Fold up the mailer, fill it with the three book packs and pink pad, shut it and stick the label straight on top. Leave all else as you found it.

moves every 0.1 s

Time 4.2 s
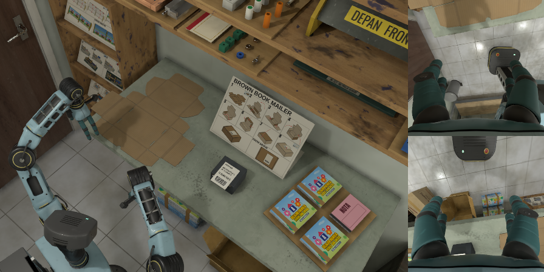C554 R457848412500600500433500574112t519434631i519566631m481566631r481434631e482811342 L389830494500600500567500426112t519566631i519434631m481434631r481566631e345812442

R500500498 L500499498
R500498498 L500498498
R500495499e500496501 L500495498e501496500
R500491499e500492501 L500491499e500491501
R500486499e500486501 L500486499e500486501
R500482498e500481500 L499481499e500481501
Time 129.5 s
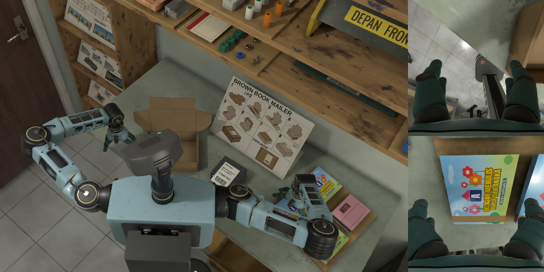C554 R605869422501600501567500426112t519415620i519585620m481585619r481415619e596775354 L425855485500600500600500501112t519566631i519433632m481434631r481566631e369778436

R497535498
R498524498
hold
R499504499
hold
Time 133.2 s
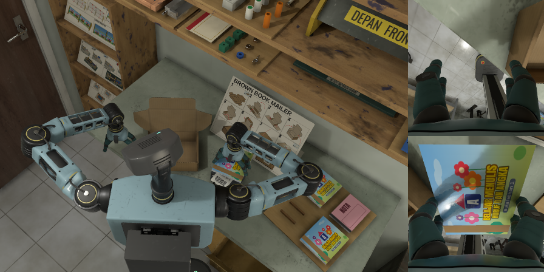C554 R540854466500600499592500462112t519430628i519573626m481573627r481429628e600797419 L424855485500600500600500501112t519566631i519433632m481434631r481566631e369778436

R435500529501482500500
R435500528501481501500
R434500528501481501500
R435500528501481501500
R436501526501483501500
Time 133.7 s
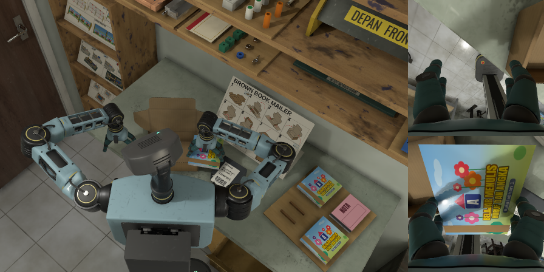C554 R513855478500600499599499488112t519430628i519573626m481573627r481429628e580802442 L424855485500600500600500501112t519566631i519433632m481434631r481566631e369778436

R438503524501486501500i500448507m500450507r500540506
R440505520502490501500
R443507517
R449508515
R457509514
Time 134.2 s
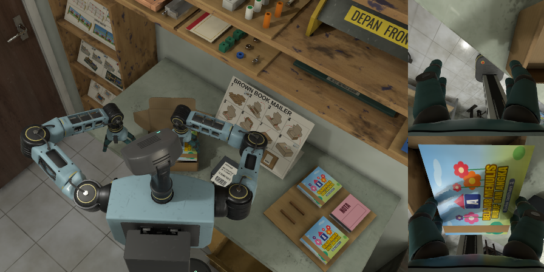C554 R488857487500600499600500501112t519429628i519573627m481573627r481429627e557804453 L424855485501600500600499501112t519566631i519433632m481434631r481566631e369778436

R469507511
R483505507
hold
hold
hold
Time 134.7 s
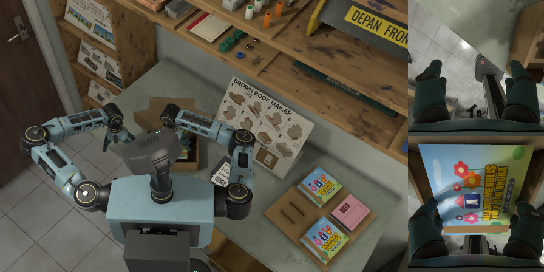C554 R479859490500600500600500502112t519429628i519573627m481573627r481429627e548804455 L424855485501600500600499501112t519566631i519433632m481434631r481566631e369778436

hold
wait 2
R502499499
R503499499
R503499499
hold
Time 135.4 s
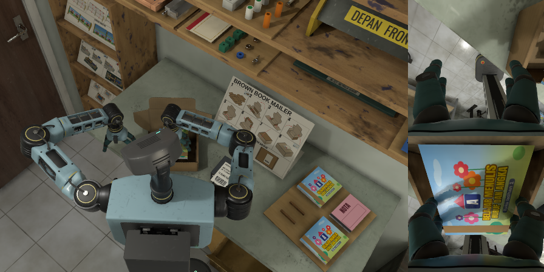C554 R480859490500600500600500501112t519429628i519573627m481573627r481429627e549804455 L424855485501600500600499501112t519566631i519433632m481434631r481566631e369778436

hold
R501511499
R501523498
R501532498
R501534498i500449507m500452507r500541507
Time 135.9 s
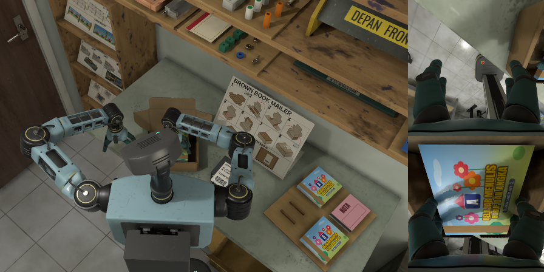C554 R480867490500600500600500501112t519429628i519573627m481573627r481429627e548807454 L424855485501600500600499501112t519566631i519433632m481434631r481566631e369778436

R501534498
R501533499
R501530499
R501525500
R501516499
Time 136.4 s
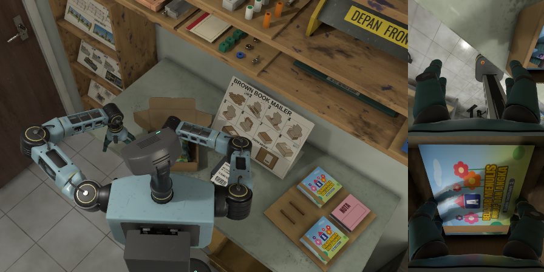C554 R480880490500600500600500501112t519429628i519573627m481573627r481429627e546812453 L424855485501600500600499501112t519566631i519433632m481434631r481566631e369778436

hold
hold
hold
R501501499t500514504i500475507m500476507r500520506
Rt500499500i500501500m500499500r500501500
Rt500498499i500502499m500502499r500498499
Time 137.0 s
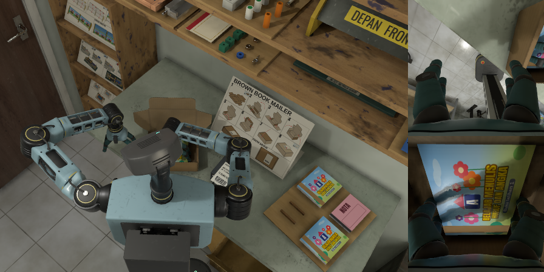C554 R480881490500600500600500501112t519427627i519575626m481574626r481427626e546813453 L424855485501600500600499501112t519566631i519433632m481434631r481566631e369778436

Rt500496497i500504497m500504497r500496497
Rt500491494i500508494m500509494r500491494
Rt500490494i500509494m500509494r500490494
Ri500506496r500493496
Rm500503498
hold
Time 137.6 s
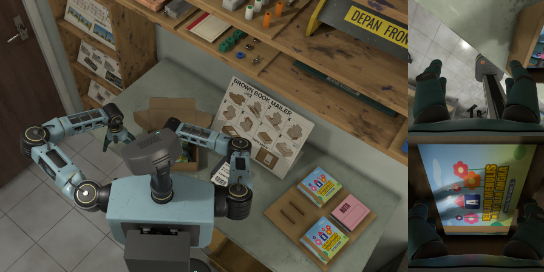C554 R480881490500600500600500501112t519417620i519583620m481583620r481417620e546813453 L424855485501600500600499501112t519566631i519433632m481434631r481566631e369778436

hold
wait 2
R501479498t500499499i500502499r500498499
R501458496
R501443495
R505441494
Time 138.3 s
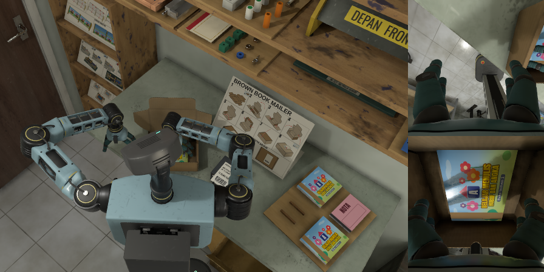C554 R480871489499600501600501501112t519417620i519585620m481583620r481415619e548809454 L424855485501600500600499501112t519566631i519433632m481434631r481566631e369778436

R522450490t500498499
R543463486499501499500
R562476481499502499500
R572485477499505500500
R576491472499510500500
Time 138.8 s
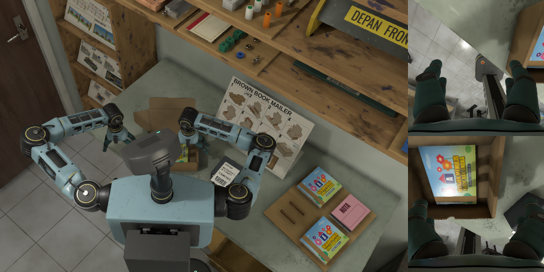C554 R500856483499600501600501498112t519415619i519585619m481583620r481415619e566803450 L424855485501600500600499501112t519566631i519433632m481434631r481566631e369778436

R575495469499516499500
R575497467498520499500
R574498466498521499500
R574498465499521499500
R574499464499521499500
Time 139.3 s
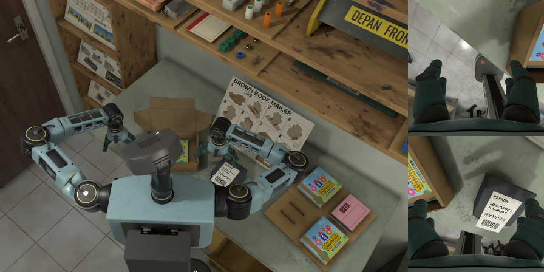C554 R531855470499600501596501471112t519415619i519585619m481583620r481415619e593800430 L424855485501600500600499501112t519566631i519433632m481434631r481566631e369778436

R574499464499520499500
R574500463499519499500
R573500462499518499500
R572500461499518499500
R572499461499517499500
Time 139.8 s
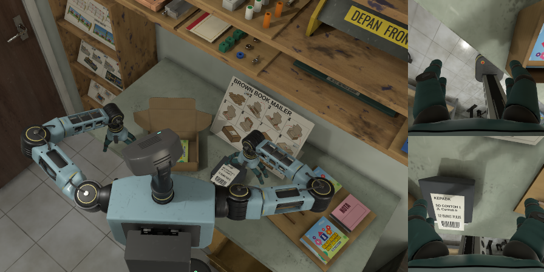C554 R561855456499600501585501447112t519415619i519585619m481583620r481415619e607791398 L424855485501600500600499501112t519566631i519433632m481434631r481566631e369778436

R572499461499517500500
R570499459500515499500e491474429
R567499455501513498500e484477432
R562500449502509497500e477477433
R558500445503506496500e471479436
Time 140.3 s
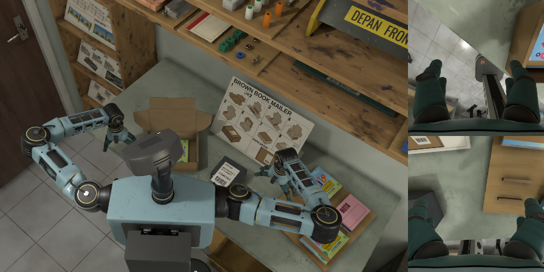C554 R590855439501600503573501432112t519415619i519585619m481583620r481415619e603780367 L425855485501600500600499501112t519566631i519433632m481434631r481566631e369778436

R555500442503504495500e466480439
R554500441503503495500e463483445
R554500441504503495500e461486452
R555500441504503495500e462490459
R555500440504503495500e465495466
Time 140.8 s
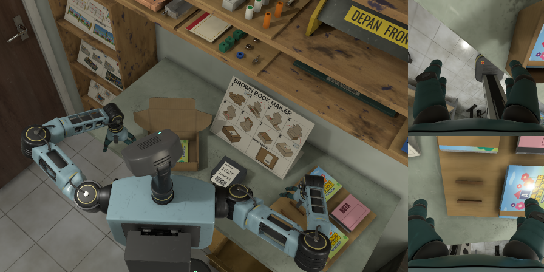C554 R613855415507599509570501429112t519415619i519585619m481583620r481415619e588773344 L424855485501600500600499501112t519566631i519433632m481434631r481566631e369778436

R553501441503503495500e472480481
R547501447503502496500e483447509
R542500454503502496500e493431532
R539498460502502495500e498442535
R529497472501502495500e499467524
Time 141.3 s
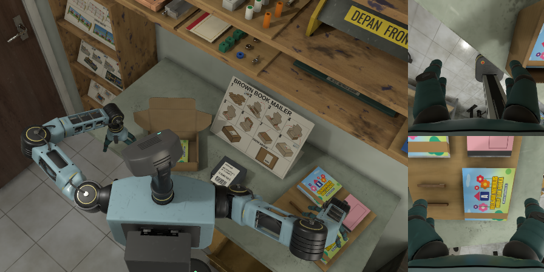C554 R630856397511599513568502427112t519415619i519585619m481583620r481415619e581756346 L424855485501600500600499501112t519566631i519433632m481434631r481566631e369778436

R516498483
hold
R501499496
hold
hold
